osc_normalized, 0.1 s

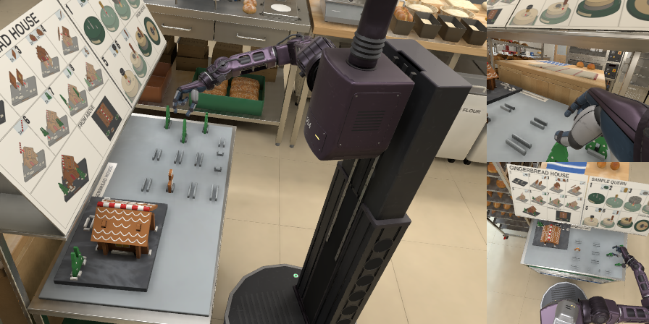R 394 -394 123, 30 54 -78, 95 -18 24, 16, tips 12 19 104, 13 60 106, 6 36 62, -9 34 55, -18 33 50. Base. Camera 517 730 855, -23 -74 -63, -97 21 11

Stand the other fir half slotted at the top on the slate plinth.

[0.000, 0.000, 0.000, 0.000, 0.000, 0.000, 0.59, 0.000, 0.000, 0.000, 0.000, 0.000, 0.000, 0.000, 0.000, 0.000, 0.000, 0.000, 0.000, 0.000, 0.000, 0.000, -0.007, -0.028, 0.000]
